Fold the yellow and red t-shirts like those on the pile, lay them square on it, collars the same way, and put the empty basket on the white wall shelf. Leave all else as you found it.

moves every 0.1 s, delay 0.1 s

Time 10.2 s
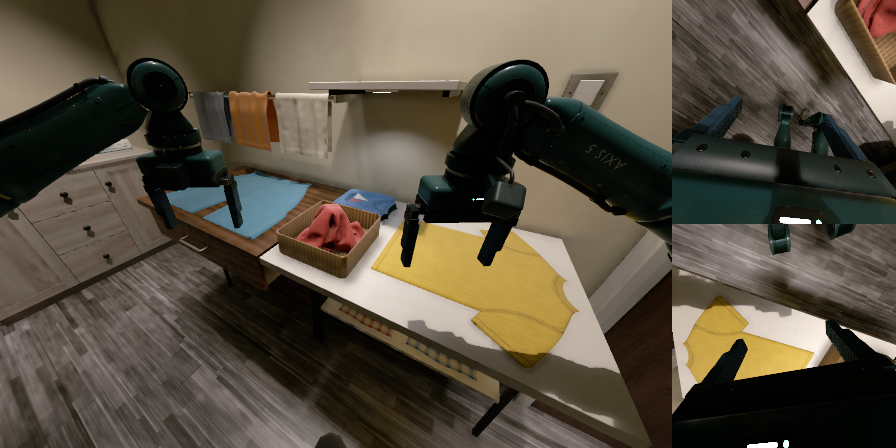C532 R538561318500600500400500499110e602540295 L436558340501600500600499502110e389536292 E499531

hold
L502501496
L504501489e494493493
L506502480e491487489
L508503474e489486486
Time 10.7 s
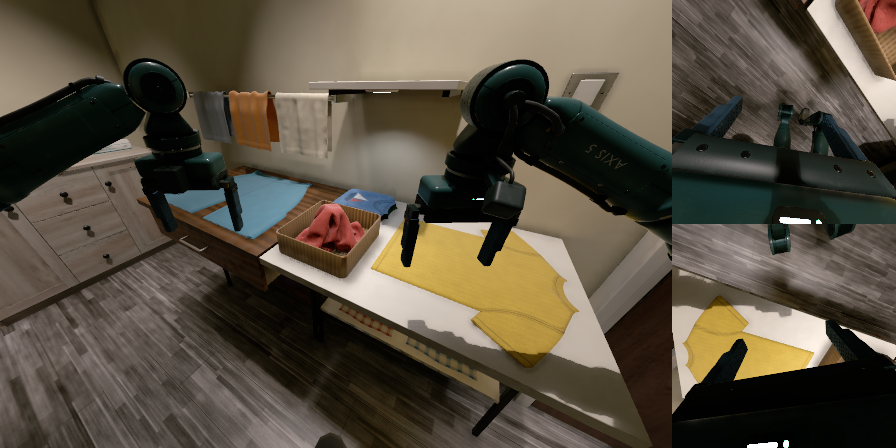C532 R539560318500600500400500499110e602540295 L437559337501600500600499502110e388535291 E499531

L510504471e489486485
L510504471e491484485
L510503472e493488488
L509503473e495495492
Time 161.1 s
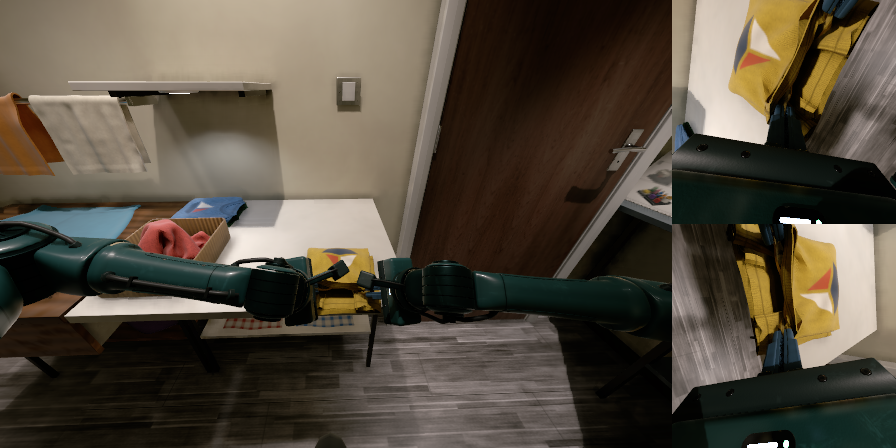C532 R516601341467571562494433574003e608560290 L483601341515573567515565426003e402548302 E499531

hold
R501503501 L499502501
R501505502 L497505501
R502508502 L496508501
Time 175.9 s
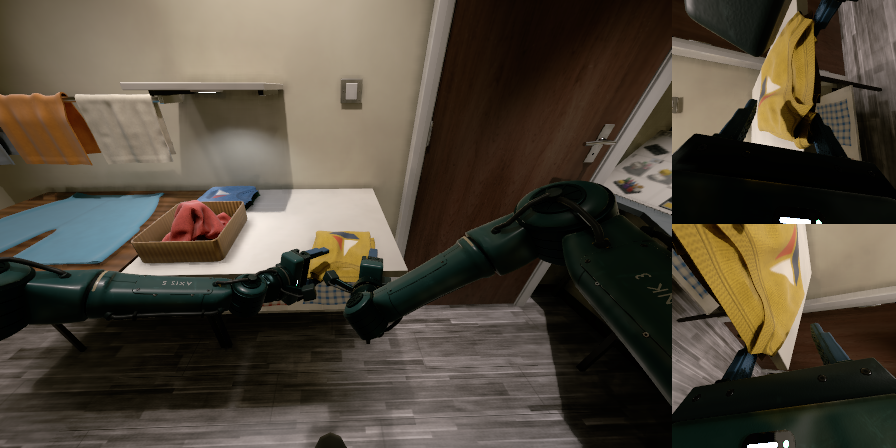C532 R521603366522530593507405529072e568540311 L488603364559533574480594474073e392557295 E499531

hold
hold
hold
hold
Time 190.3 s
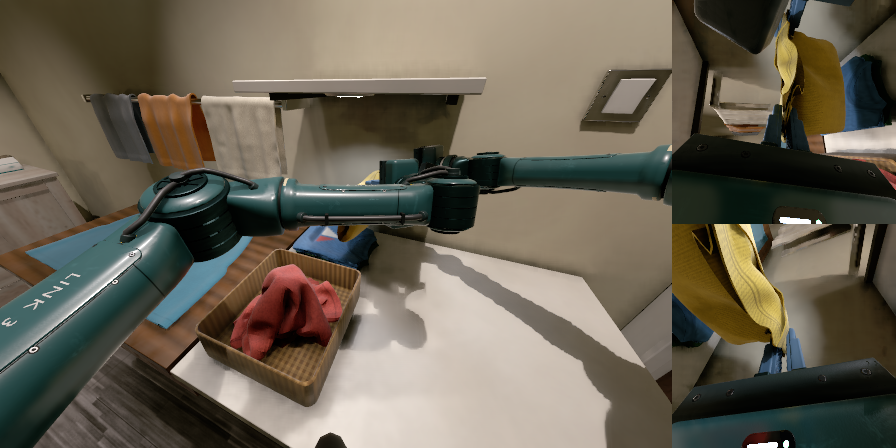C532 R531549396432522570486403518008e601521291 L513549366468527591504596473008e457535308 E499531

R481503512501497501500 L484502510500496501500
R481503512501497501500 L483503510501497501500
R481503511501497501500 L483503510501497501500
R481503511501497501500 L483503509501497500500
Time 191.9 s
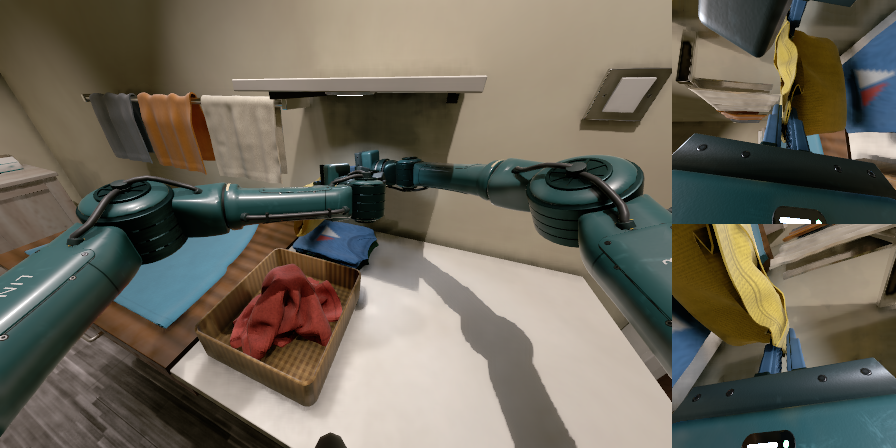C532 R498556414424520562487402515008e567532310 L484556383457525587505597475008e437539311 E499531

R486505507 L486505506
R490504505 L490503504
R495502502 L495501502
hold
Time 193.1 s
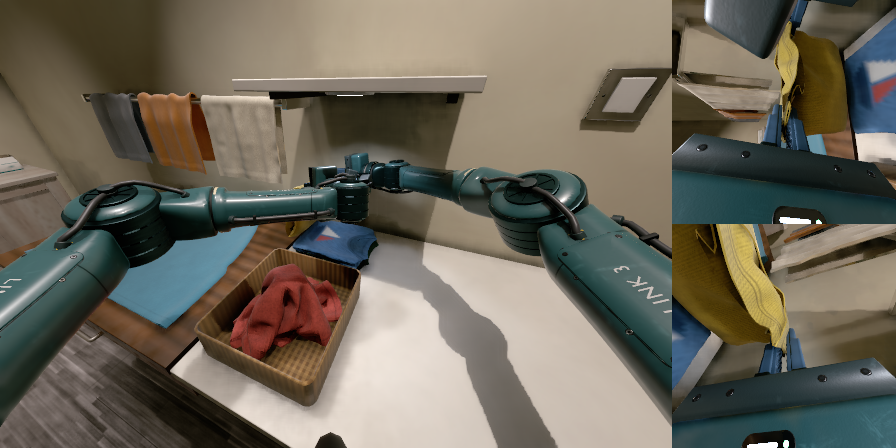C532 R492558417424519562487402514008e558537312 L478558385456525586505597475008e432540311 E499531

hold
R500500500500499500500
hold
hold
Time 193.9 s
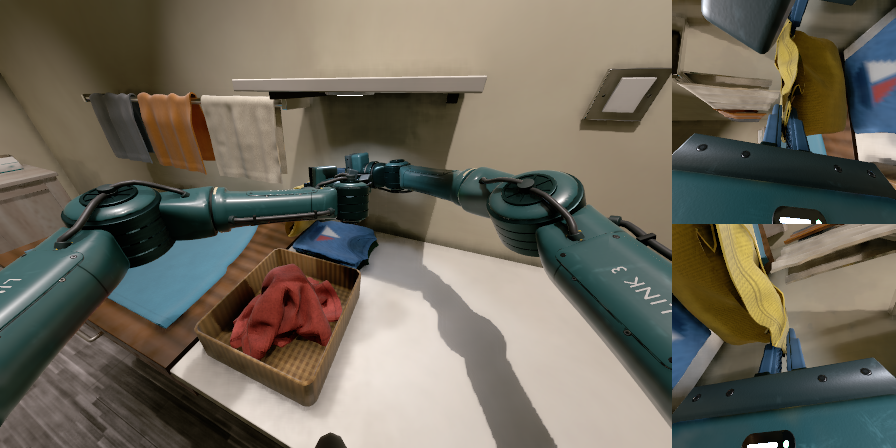C532 R492558417423519561487402514008e558537312 L478558385456525586505597475008e432540311 E499531

hold
hold
hold
R500501499 L500501500
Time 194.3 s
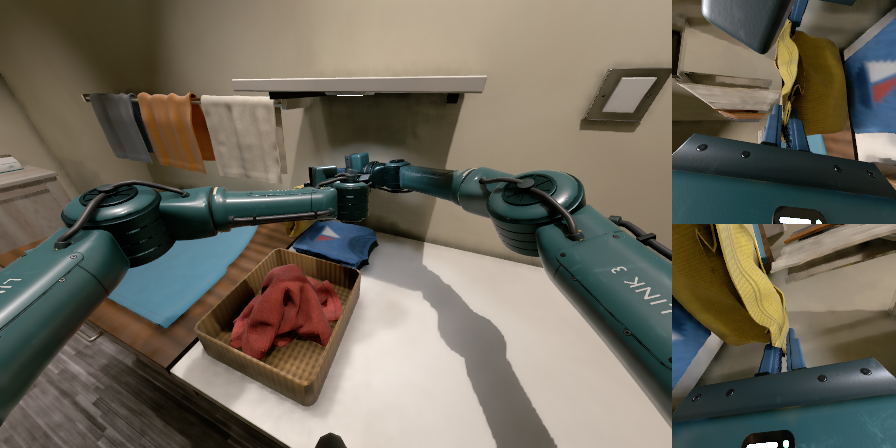C532 R492558417423519561487402514008e558537312 L478558385456525586505597475008e432540311 E499531

R500504499500500499500 L500504499
R501507499 L501508499
R501511499500500499500 L501512499500499499500
R502514499500500499500 L502514499499499498500
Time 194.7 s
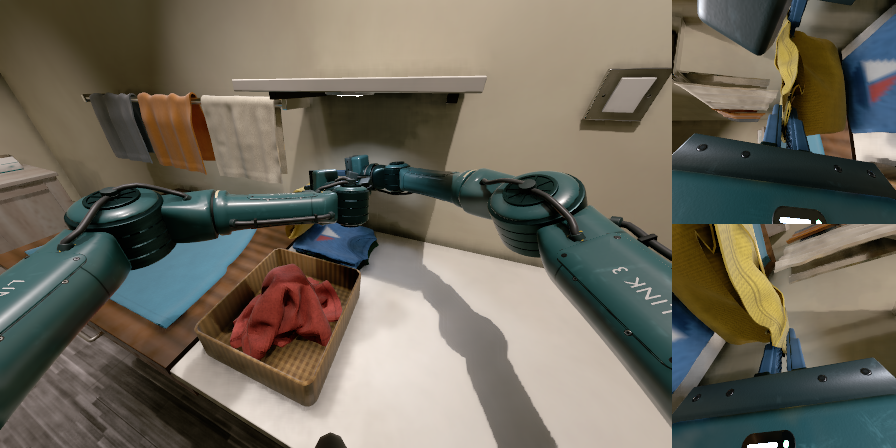C532 R492560416424520561486402514008e558537312 L478560385456525586505597475008e432541311 E499531

R503514498499500498500 L503513498498500497500
R504514497499499498500 L504513497497500496500
R505513497500499497500 L505513497496499494500
R506514497500499497500 L506513497496499493500
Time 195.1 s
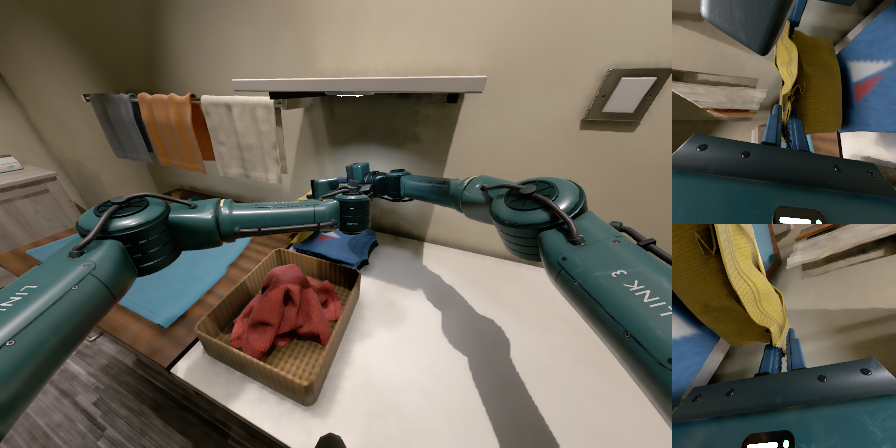C532 R494566415424522561484403515008e560539312 L480566384457530585509595471008e433544311 E499531

R508512497499498497500 L507513497496499494500
R509512496 L508512496495500494500
R509512496500499498500 L509512496495500493500e504503500
R509512496500499497500 L510512496495499493500
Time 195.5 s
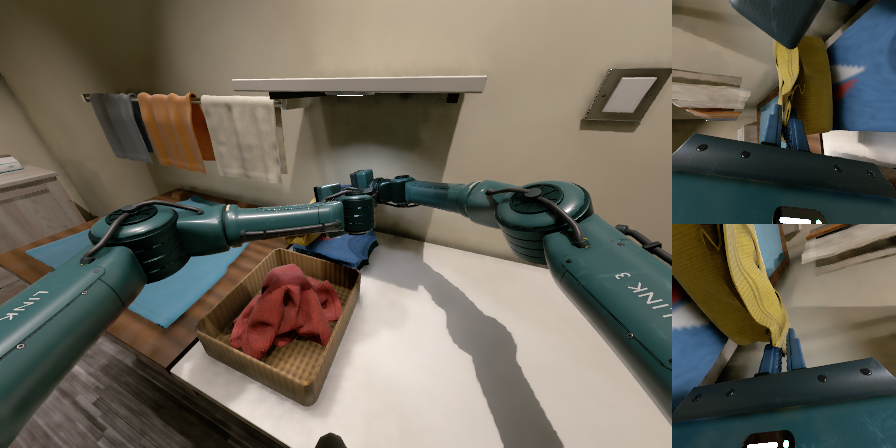C532 R497571414423525559480403516008e562540312 L483571383460539583518592465008e435547311 E499531

R509511496499498497500 L509512496495499494500
R510512496499498497500 L509512496495499494500
R509512496499498497500 L509511496495499493500
R509511495499499496500 L509511496495499493500
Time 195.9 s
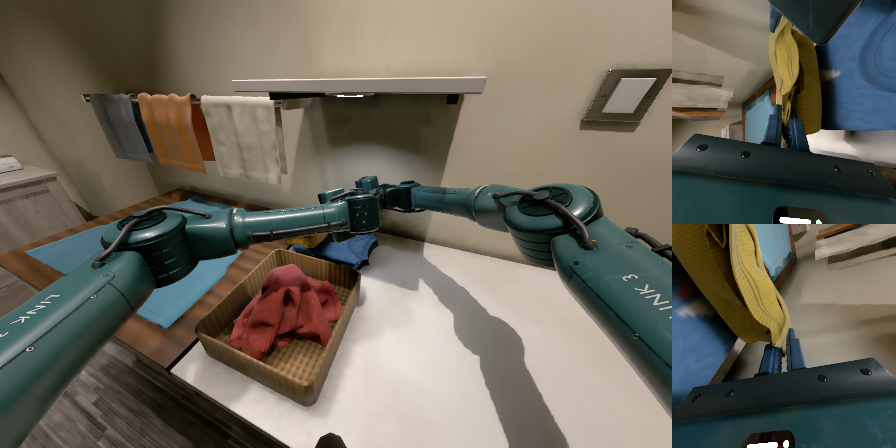C532 R501576412423529557476404516008e565541312 L487577381462548579527587460008e437549311 E499531

R509511495499499496500 L509511496495499493500
R509510496500499496500 L510511496494499493500
R510511496500498496500 L510510496494498493500
R510511496499498496500 L509511496494498493500
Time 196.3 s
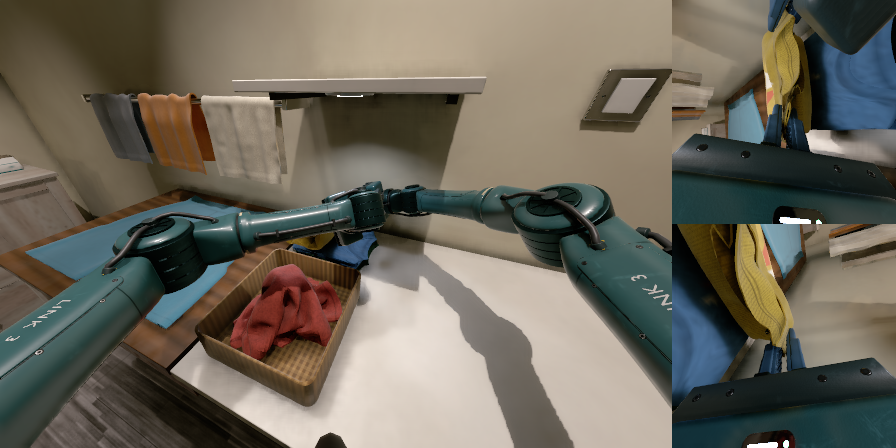C532 R505581411424534556471406517008e567541311 L491581379466558574536581453008e439552311 E499531

R510510495499498497500 L510510495495499494500
R510509495499499497500 L510510495495499494500
R510510496499499496500 L510510495494499493500
R510510496499499496500 L510510496494498493500
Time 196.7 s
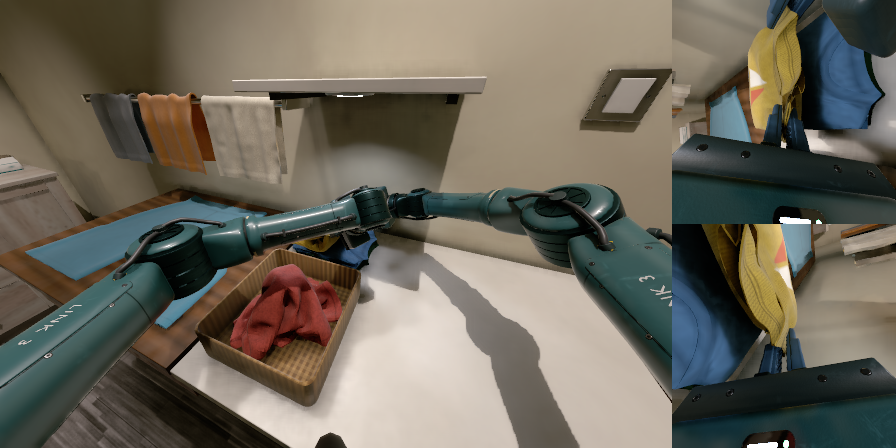C532 R509585409425538554466408518008e570541311 L495586377471566569544573448008e442555311 E499531

R510510496499499496500 L510510496495498493500
R511510495499499496500 L510510495495499494500
R510510495499499496500 L509510495495499494500
R510510495499499495500 L510510496496498495500
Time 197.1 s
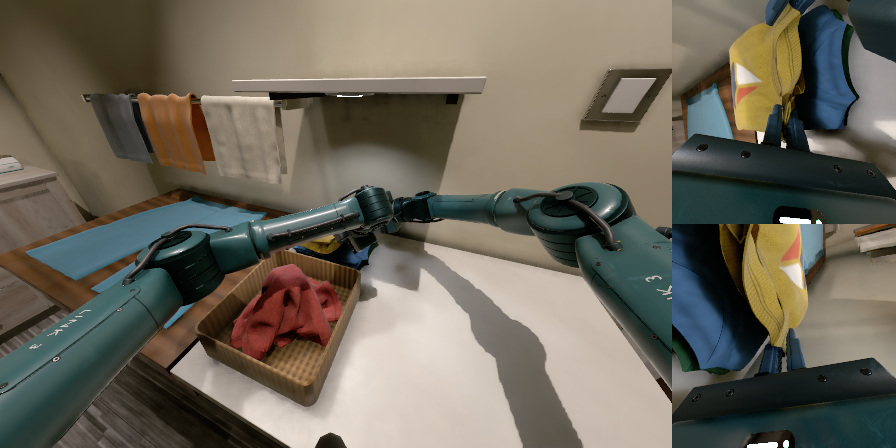C532 R513590407426543552461410518008e572540310 L499590375476574563552565444008e444557310 E499531

R510509495499499495500 L511510495496498495500
R511509495499499495500 L511510495496499495500
R510510496499499496500 L510509495496499495500
R509509496499500496500 L509508496496499496500
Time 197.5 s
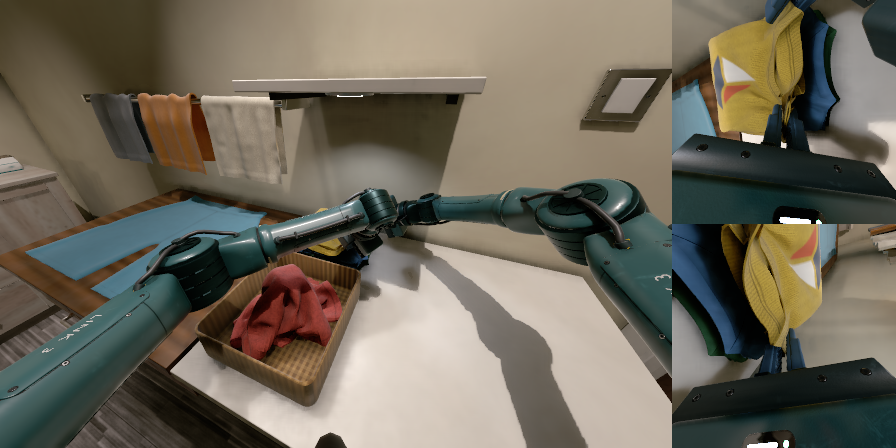C532 R518594405429549550454413519008e574539310 L504594374480579558557558442008e447559310 E499531

R508507497499500497500 L508507497496499496500
R507506497500500497500 L506506497
L504505498498500498500
R503506499499499498500
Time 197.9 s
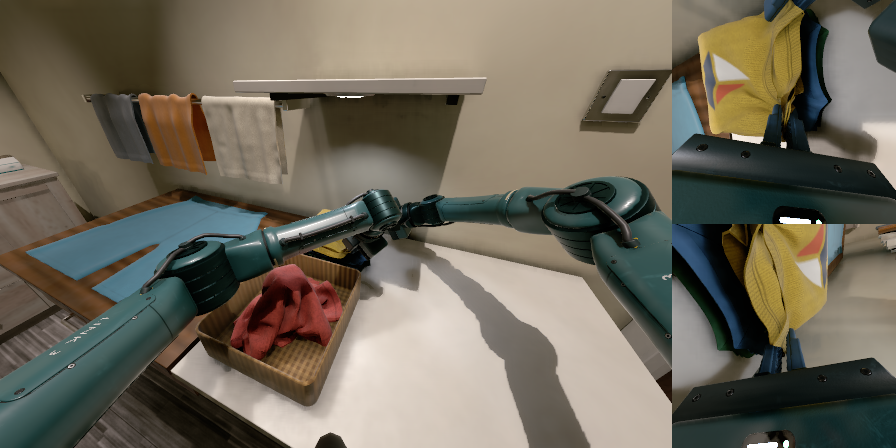C531 R520595404430550551452414519008e575538309 L506596373482581556560554441008e449561310 E499531

hold
hold
hold
hold
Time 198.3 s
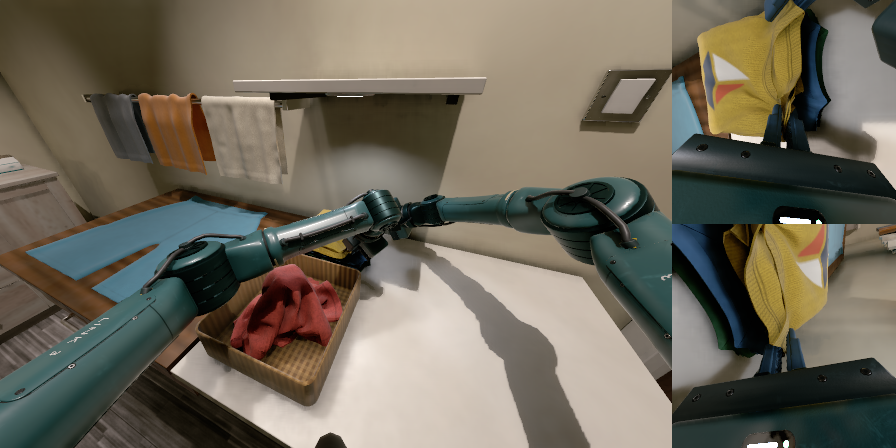C531 R520595404430551550452414519008e575538310 L506596373482581556560554441008e449561310 E499531

hold
R501501500 L501500499
R501498500500500499514 L501497500499500500515
R501497500500500499506 L501495500499500500506
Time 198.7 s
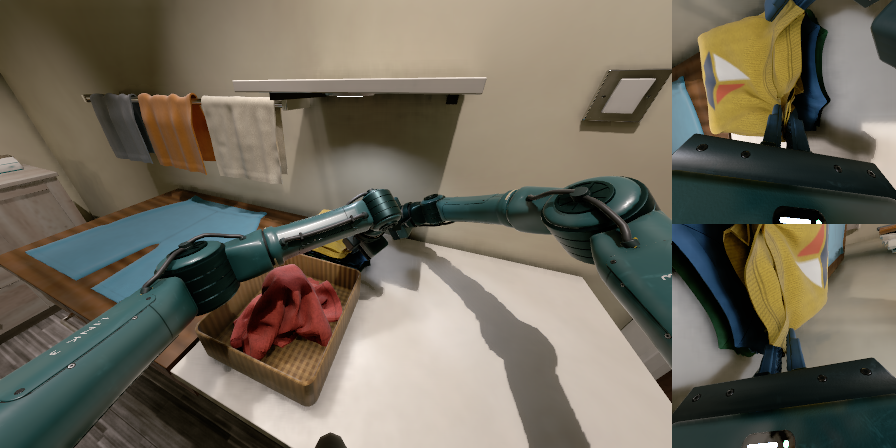C532 R520595404430551550452415519008e575538309 L507595372482581555560554441008e449561310 E499531

R501497500500500499508 L501496500499500499509
R500496500 L500496500
R500497500 L499497500500500500500
hold
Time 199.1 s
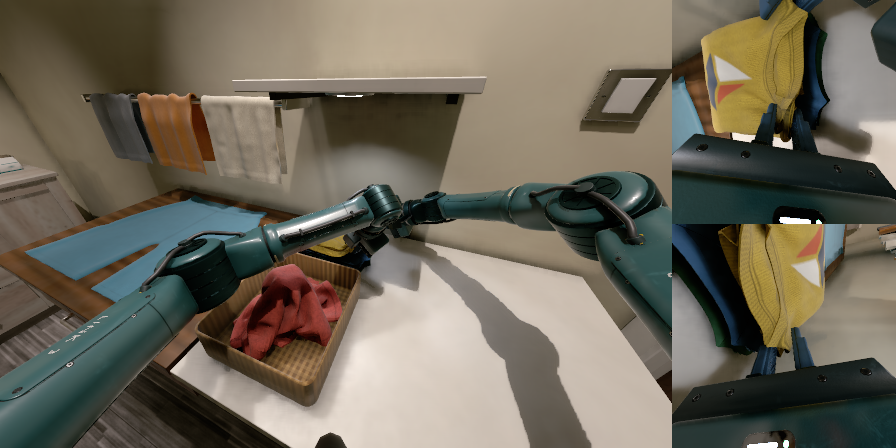C532 R521593404430551550451415519022e576537309 L507594372483582555561553441021e449560310 E499531

hold
L500499500
hold
hold
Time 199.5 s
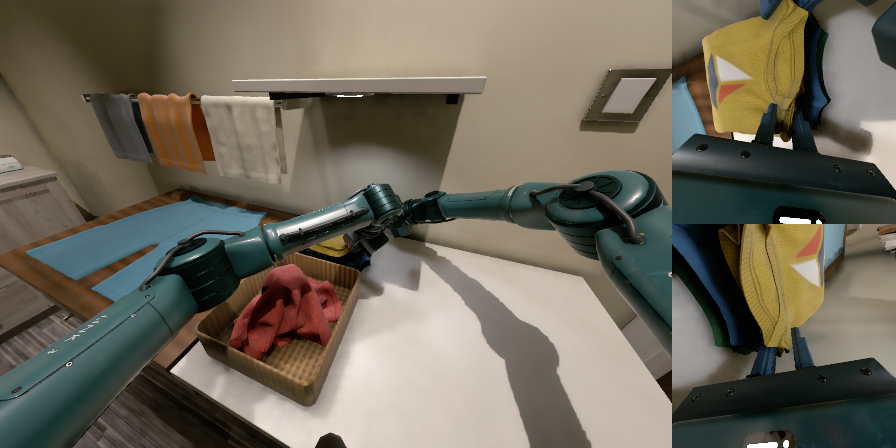C532 R521593404430551550451415519022e575536309 L507593372482582555561553441021e449559310 E499531

hold
R502499498 L502498498
R505497496 L504496496e500495500
R509495494 L506494494
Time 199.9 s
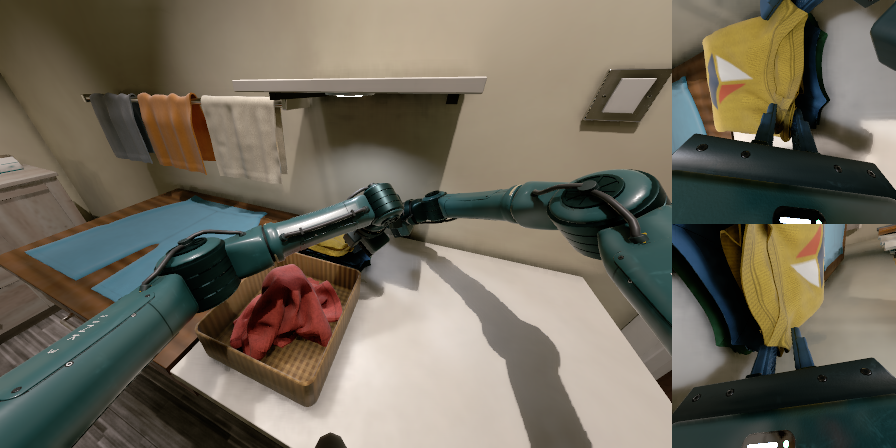C532 R521593403430551550451415519022e576536309 L507593372482582555561553441021e450559309 E499531

R511495493 L507493493
R511495493 L508494492
R511494493 L508493493
R511495493 L509493493
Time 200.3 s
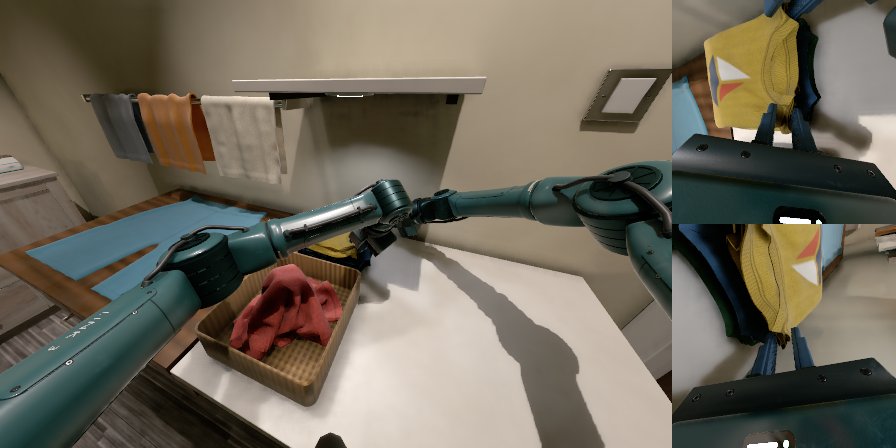C532 R526591400430551550451415519022e580533307 L510590369482582555561553441021e451557310 E499531

R512495494 L510493492
R512495493 L510494492
R512495493 L509494492
R511495493 L510494492
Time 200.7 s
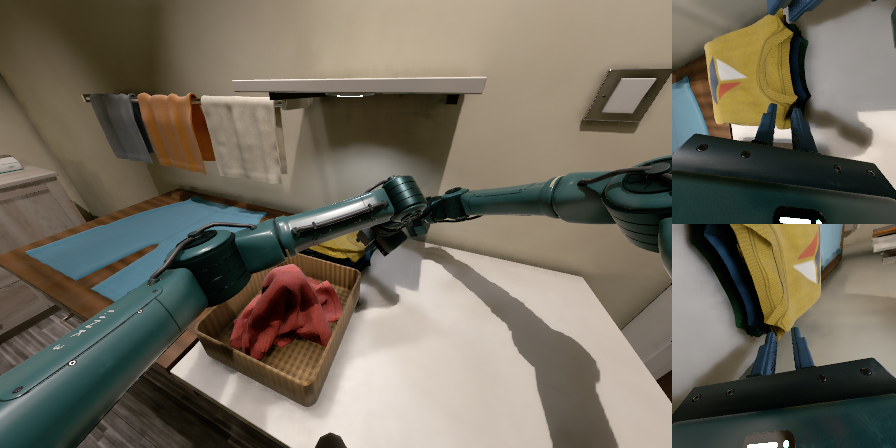C532 R531588397430551550451415519022e585530304 L514587365482582555561553441021e454556309 E499531

R511496494 L510495492
R511495493e512497493 L510495493
R512496492 L510495494
R511496492 L510495494
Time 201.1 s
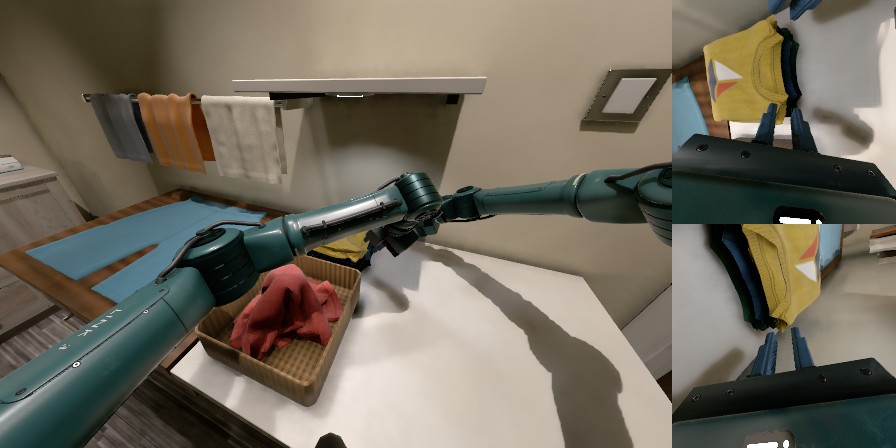C532 R535587394430551550451415519022e590528301 L519585362482582555560553441021e458555308 E499531

R511496493 L509496494
R511496493 L510496494
R511497492 L510496494
R511496491 L510496494
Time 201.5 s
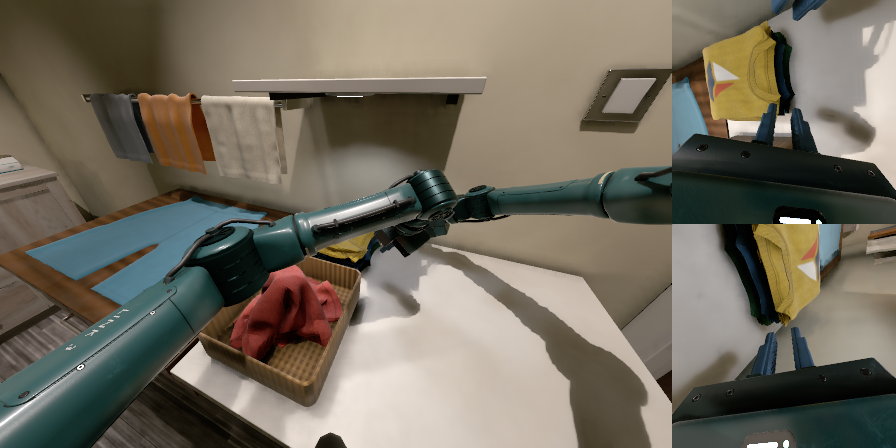C532 R540585391430551550451415519022e594526298 L523583360482582555561553441021e462553308 E499531

R511497491 L509497495
R511497492 L510497495
R511497492 L510497495
R510497492 L510497496e508493497
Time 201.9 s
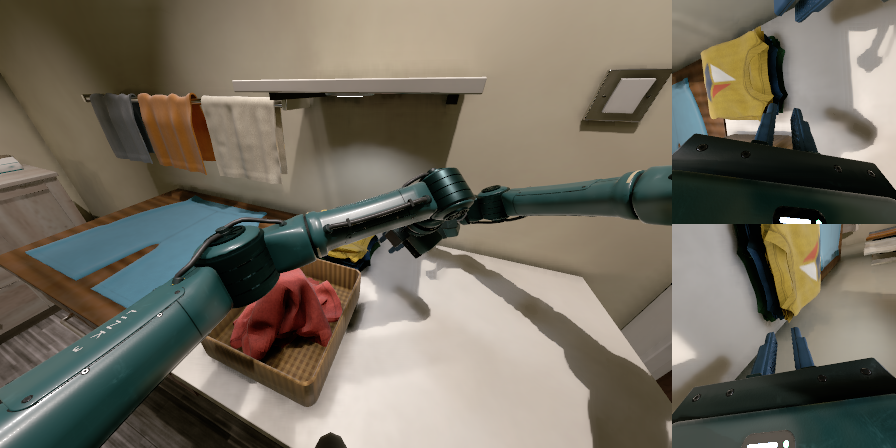C532 R545584387430552550451415519022e598524294 L527582357482582555560553441021e465552306 E499531

R509497492 L509497496e508490498
R507498494 L507498497e505492498
R505498496 L505499498e503493499
R503499498
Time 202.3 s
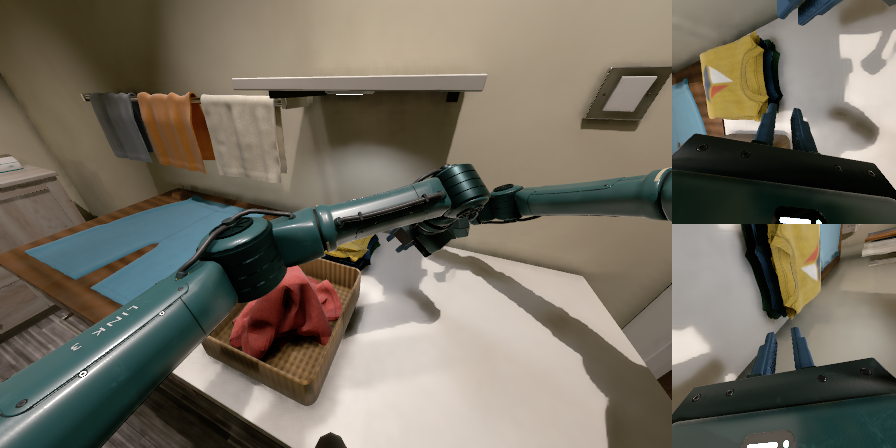C532 R548582385430551550451415519022e601523291 L530580356482582555561553441021e469549305 E499531

R501501499
hold
hold
B499500499
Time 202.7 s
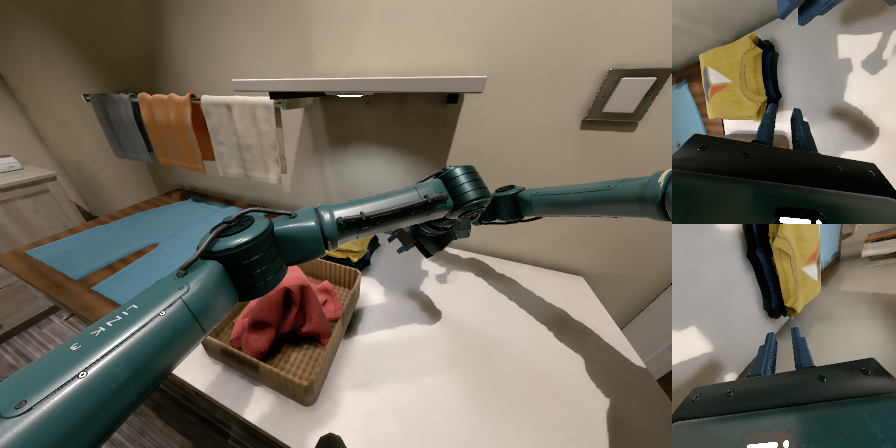C532 R549582384430552550451415519022e602523290 L530580356482582555561553441021e469548305 E499531

B494498491
B486496477
B476493461
B467491447
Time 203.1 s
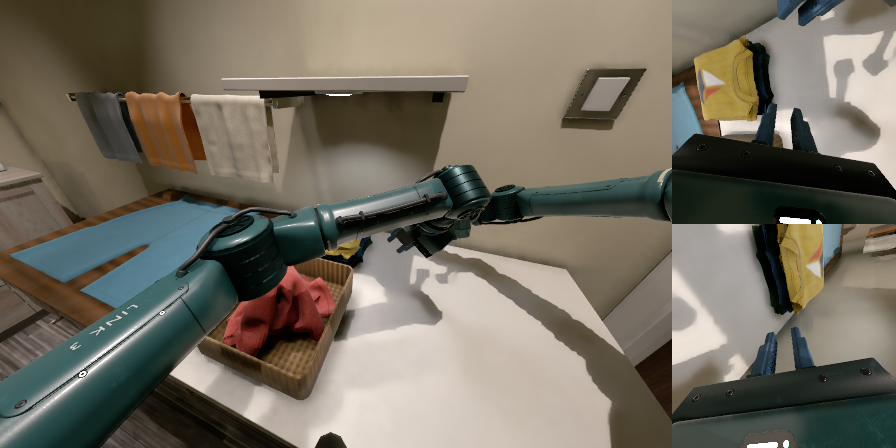C532 R549582384430552550451415519022e601522293 L530580356482582555561553441021e467548306 E499531

B460489437
L501499499 B455489431
B454488428
B456489430
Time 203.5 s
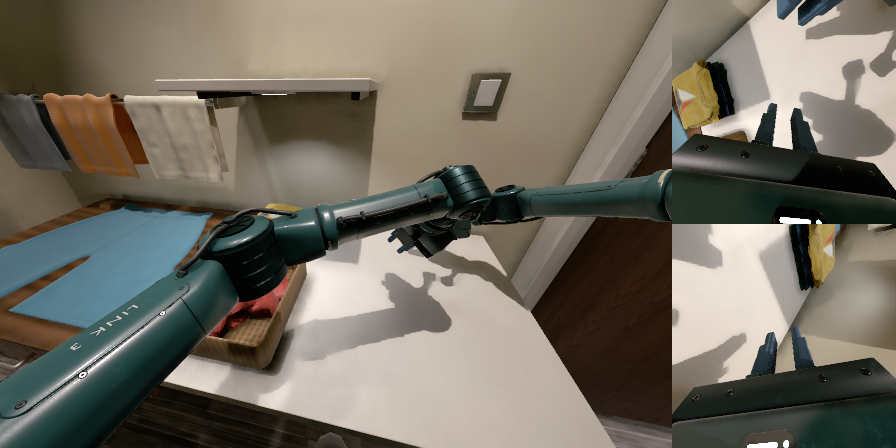C532 R549582384430552550451415519022e599523296 L531580356482582555561553441021e466548307 E499531

B460490436
B467492446
B475493460
B485496476
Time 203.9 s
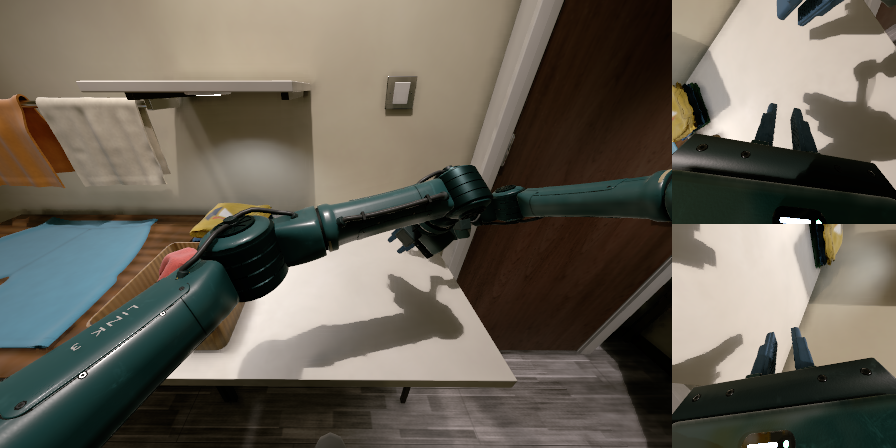C531 R549582384430551550451415519022e600523294 L531580356482582555561553441021e467548306 E499531

hold
hold
hold
hold
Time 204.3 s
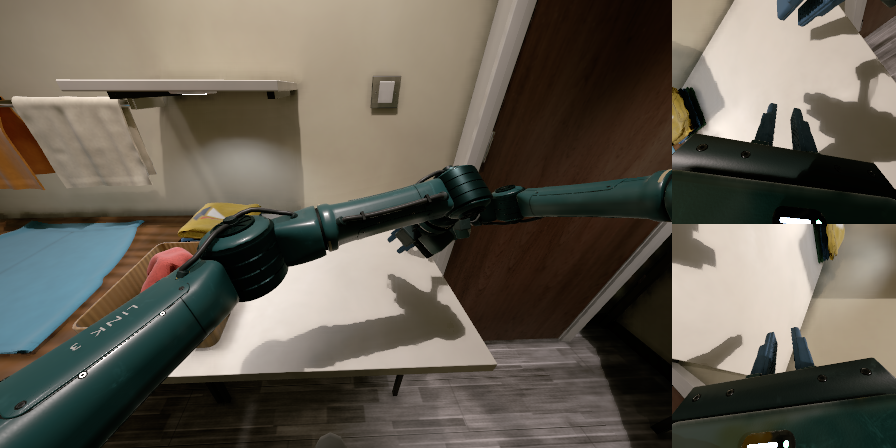C532 R549582384430552550451415519022e602523290 L531580356482582555561553441021e469548305 E499531

hold
hold
L489497499499497499504
Re500500500 L478494497497494497503e478495508
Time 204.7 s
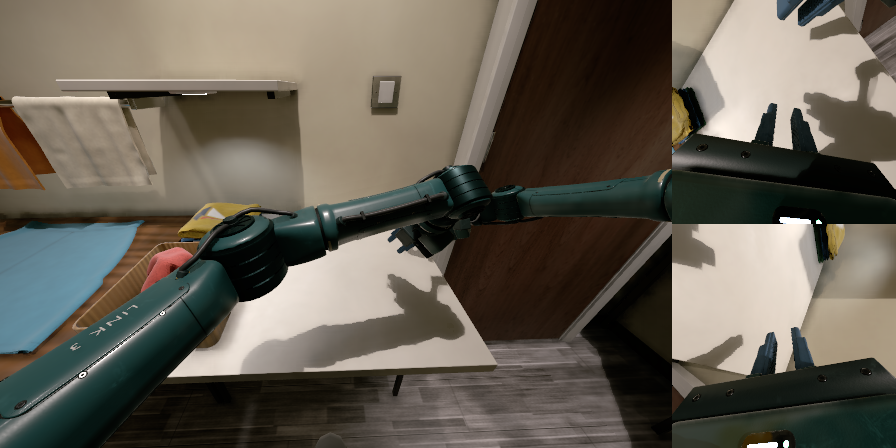C532 R549582384430552550451415519022e602523290 L530580356482582555561553441021e469548305 E499531

L467491496496492495500e467489511
L461490496495490495500e460483510
L459490495494489495500e458481507
L460490495494489494503e460480505
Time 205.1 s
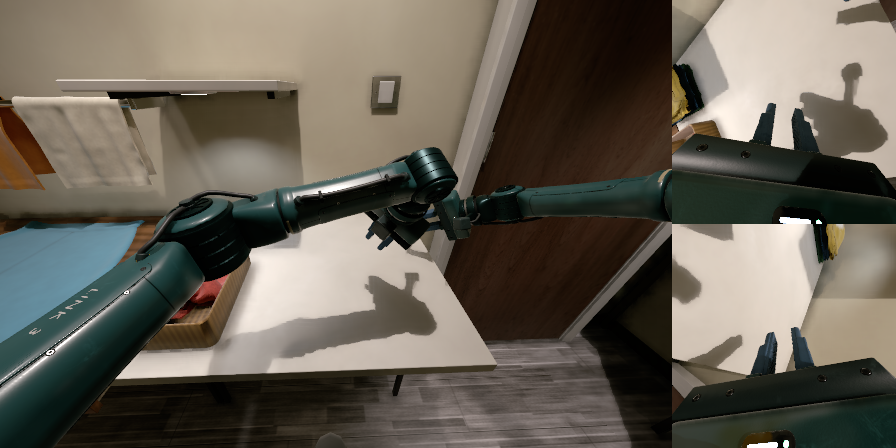C532 R549582384430552550451415519022e602523290 L516576354481586547571545446024e457544309 E499531

L461491496494489494500e461480502
L461492497494489494500e463480500
L462495497494489495500e465486498
L463496497495488495503e465487496
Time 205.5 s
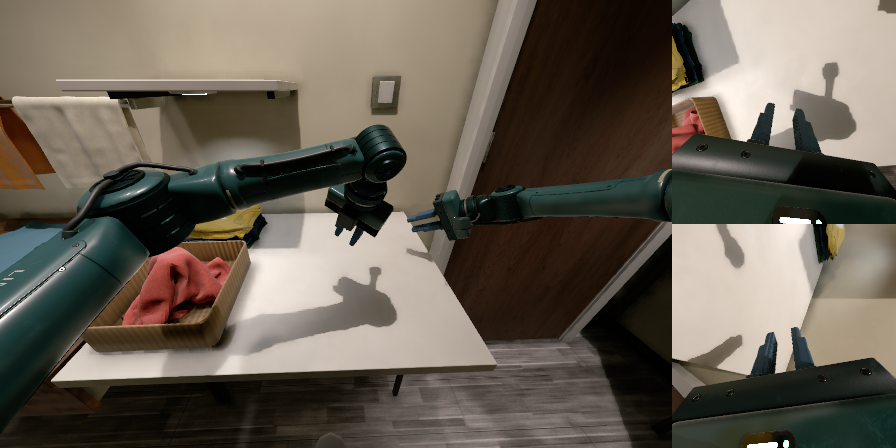C532 R549582384430552550451415519022e602523290 L499573352483591537583534455027e440536310 E499531

L464497497495488495500e466492495
L465498498495488495500e469498495
L467500498496486495500
L468500499498485496500
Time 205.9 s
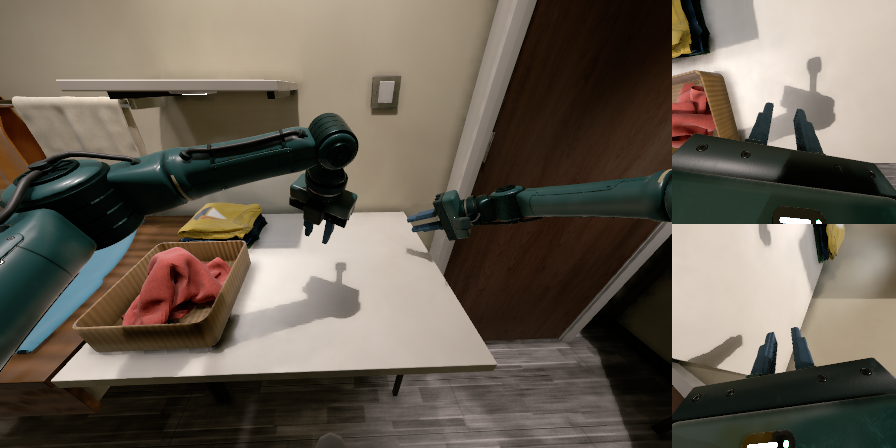C532 R549582384430552550451415519022e602522290 L484572351484595528592524469030e426532308 E499531

L469500498499485497500e476494493
L470501498499485497503e476491491
L470501498498485496500e476496491
L471502499498485496500
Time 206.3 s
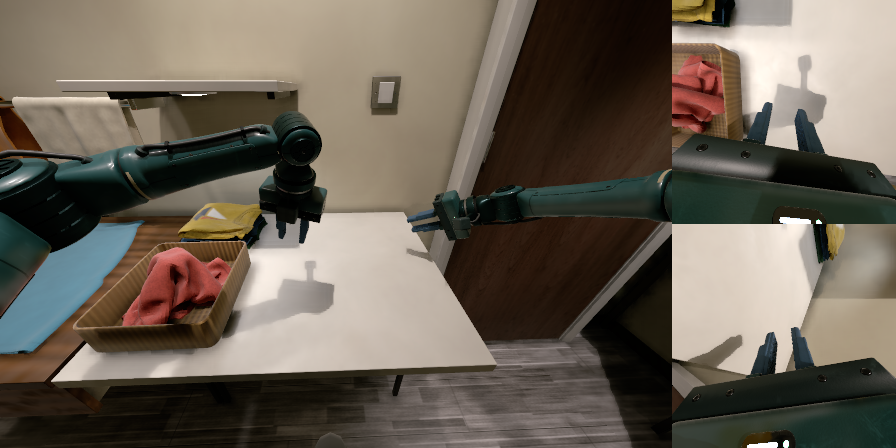C532 R549582384430552550451415519022e602523291 L471572351484596523598519490033e415531306 E499531

L472502500498484497500
L472502500498484497500
L472502500499485496500
L472502501499485496505
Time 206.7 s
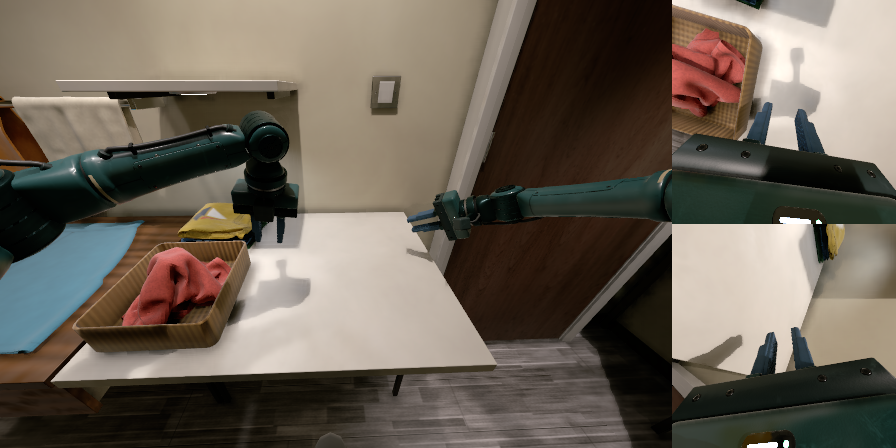C532 R549582384430552550451415519022e602523290 L459573350485597517598513512033e406533302 E499531

L473503502498485497500
L473503503498485497500
L473503504499485496500
L473504506499484496500e486502491
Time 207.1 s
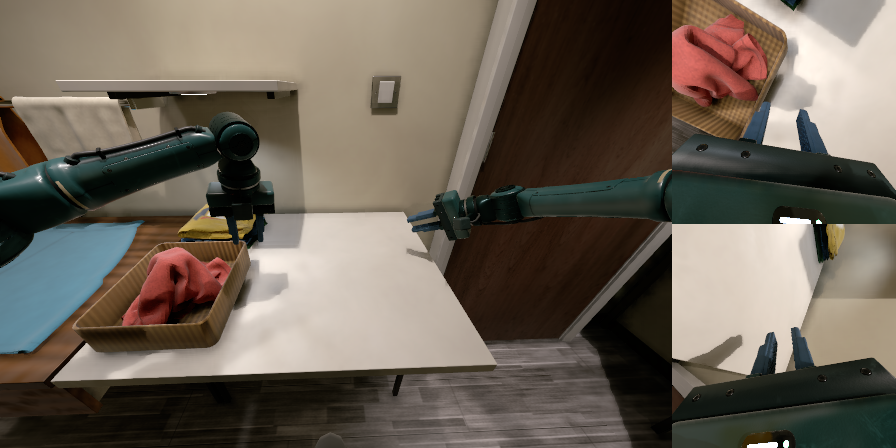C532 R549582384430552550451415519022e602523290 L448574351487599511594508533038e399535299 E499531

L473508508500484497500e488502492
L473512510500485497500
L474515510500486497503
L476516511501487497500
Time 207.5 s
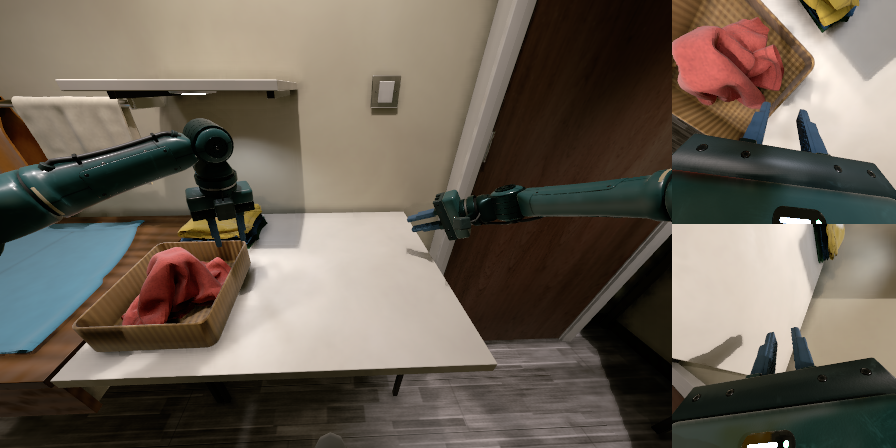C532 R549582384430552550451415519022e602523290 L436578355491599508584503554038e393537295 E499531

L482514509501489497495
L487510507500492498500
L493505503500496499500
hold
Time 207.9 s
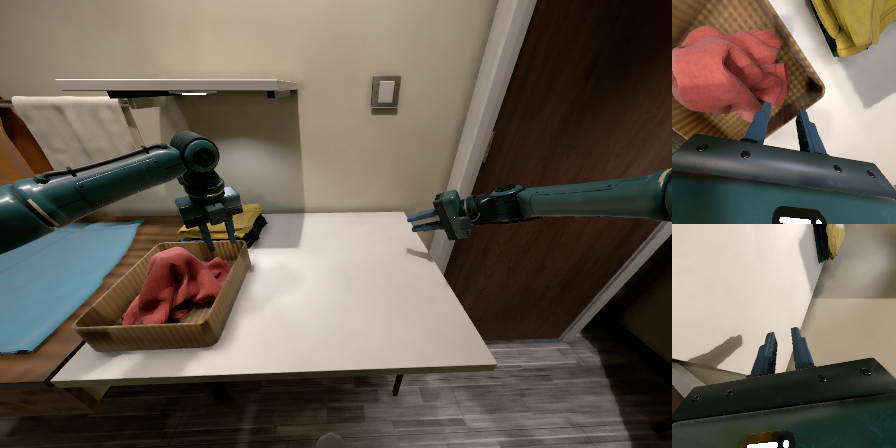C532 R549582384430552550451415519022e602522290 L429583358493599507576500566036e390540294 E499531

hold
hold
L500500501
hold
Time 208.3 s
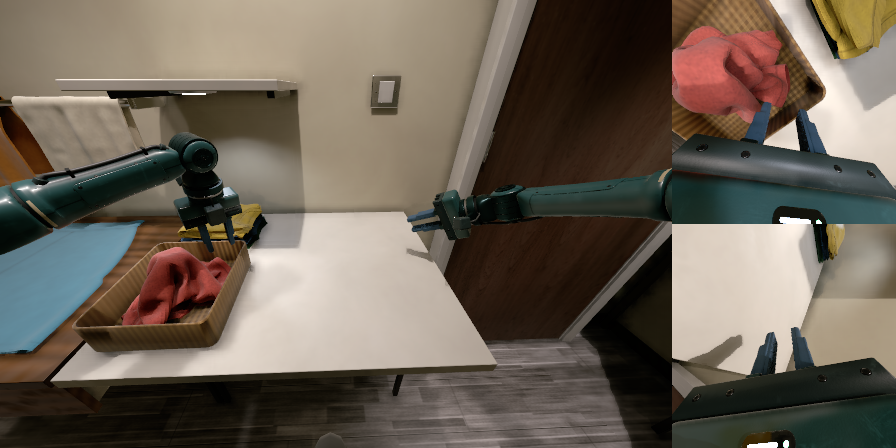C532 R549582384430552550451415519022e602522290 L429583358493599508575500566036e390540293 E499531

L500500500
hold
hold
L499504501500499500500
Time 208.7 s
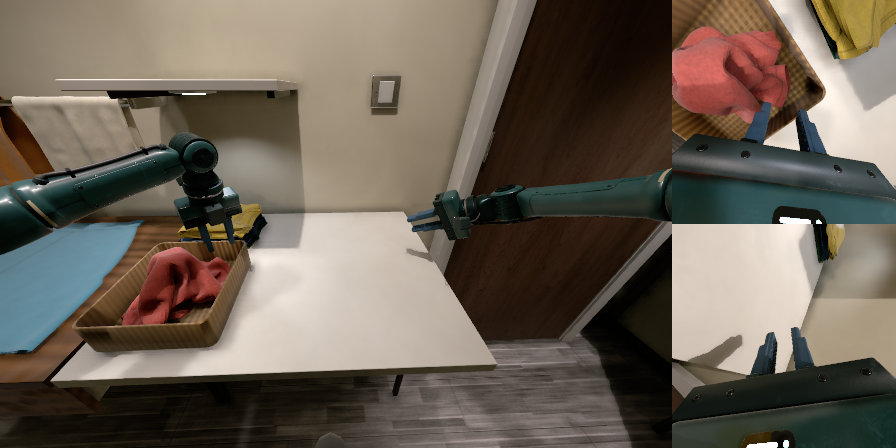C532 R549582384430552550451415519022e602522290 L429583358493599508576500566036e390540293 E499531

L498509502499498499504
L498513503498497499500
L498515503498497499500
L498517503499496499500
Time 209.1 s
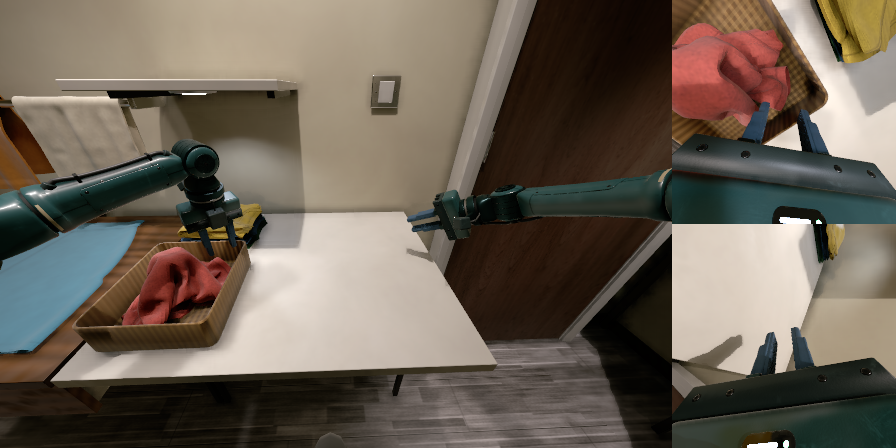C532 R549582384430552550451415519022e602522290 L428587359494600506573500568040e390542294 E499531

L498517502499496498500
L499517501499497498500
L500517500499498499503
L500517500
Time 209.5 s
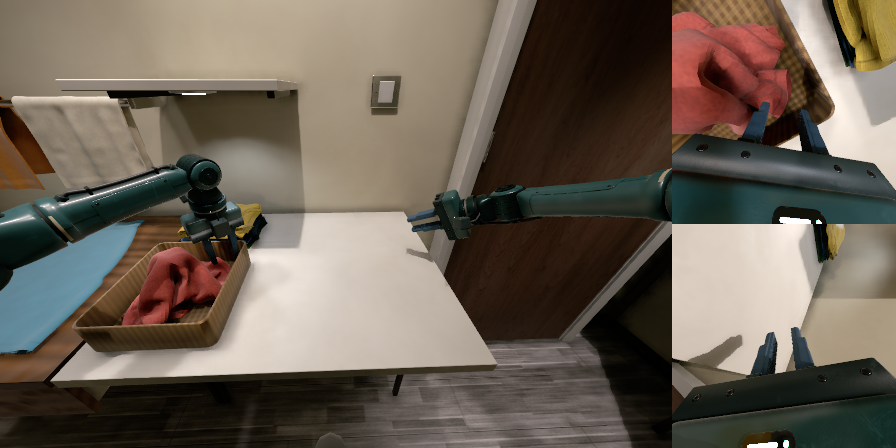C532 R549582384430552550451415519022e602522290 L428594360496600504570500571040e390545294 E499531

L500516500e499502498
L500516499500500500495e498503499
L499517498
L497521497
